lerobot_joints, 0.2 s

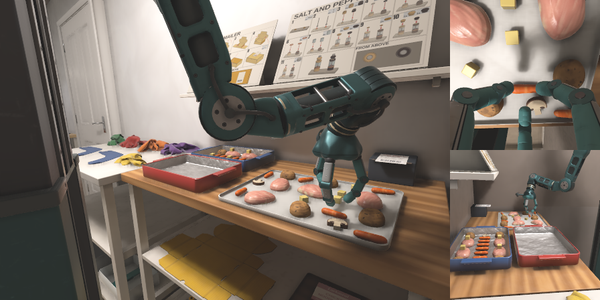R joints 21 11 93 41 -106 91, 432 -57 52, 0 0 -100, -19 -98 0, 36, tips 0 -26 152, 22 13 152, -23 13 152. Torso joints 811. Base. Camera -15 -389 270, 45 87 -19, 88 -46 -5
{"j1.pos": 20.5, "j2.pos": 10.7, "j3.pos": 92.6, "j4.pos": 41.3, "j5.pos": -106.2, "j6.pos": 91.1, "grip.pos": 24, "thumb_x.pos": 0.0, "thumb_y.pos": -26.4, "thumb_z.pos": 152.4, "index_x.pos": 22.2, "index_y.pos": 12.8, "index_z.pos": 152.1, "middle_x.pos": -22.9, "middle_y.pos": 13.2, "middle_z.pos": 152.0, "t1.pos": 811.1, "forward.pos": 0.0, "left.pos": 0.0, "turn_left.pos": 0.0}

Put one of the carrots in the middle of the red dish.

{"j1.pos": 20.4, "j2.pos": 10.7, "j3.pos": 87.2, "j4.pos": 40.1, "j5.pos": -102.3, "j6.pos": 87.8, "grip.pos": 24, "thumb_x.pos": 0.0, "thumb_y.pos": -26.4, "thumb_z.pos": 152.2, "index_x.pos": 22.5, "index_y.pos": 12.8, "index_z.pos": 152.0, "middle_x.pos": -23.1, "middle_y.pos": 13.6, "middle_z.pos": 152.1, "t1.pos": 811.1, "forward.pos": -0.1, "left.pos": 0.0, "turn_left.pos": 0.0}
